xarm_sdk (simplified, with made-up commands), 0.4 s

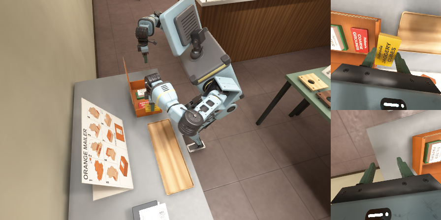R 418 -266 162, -1 1 -100, 0 100 1, 60. L 460 165 132, 8 0 -100, 9 100 1, 51. Base. Camera 561 852 1000, -16 -58 -80, -97 26 1
right.set_servo_cartesian([418.3, -265.6, 162.4, 179.7, -0.6, 179.9])
right.set_gripper_position(462)
left.set_servo_cartesian([460.1, 164.5, 132.0, 179.4, 4.4, 174.6])
left.set_gripper_position(396)
base.move(0.0, 0.0, 0.0)

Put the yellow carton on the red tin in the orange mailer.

right.set_servo_cartesian([418.4, -265.5, 162.6, 179.6, -0.6, 179.8])
left.set_servo_cartesian([481.9, 68.2, 122.1, 179.8, 4.4, 179.8])
left.set_gripper_position(376)
